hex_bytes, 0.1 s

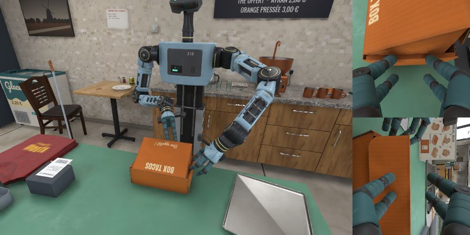R -16 415 710, 17 42 -89, -10 -89 -44, 50, tips 18 -33 131, 19 33 131, -19 33 131, -19 -35 131. L 96 497 608, -57 81 14, 28 3 96, 44, tips 19 30 131, 19 -30 131, -19 -30 131, -19 30 131. Base. Camera 1364, 1 41 91, 100 -2 0

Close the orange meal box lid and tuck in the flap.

8008008008008008008E0800800800800800800800800800800800800800800800800800800923800800800800800800800800800800800800800800800
